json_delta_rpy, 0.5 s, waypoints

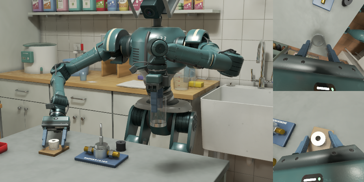R 557 -226 34, 65 35 -67, 48 -88 1, 66. L 507 209 227, -1 1 -100, -99 -12 0, 56. Base. Camera 1613 688 528, -87 -44 -20, -45 89 0

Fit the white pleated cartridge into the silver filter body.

{"right": {"rotation": {"roll": 0.0, "pitch": 0.0, "yaw": -0.1}, "grip": 0.51}, "left": {"position": {"x": -0.1, "y": -0.1, "z": 0.3}, "grip": 0.42}, "base": {"forward": 0.0, "left": 0.1, "turn_left": 0.0}}
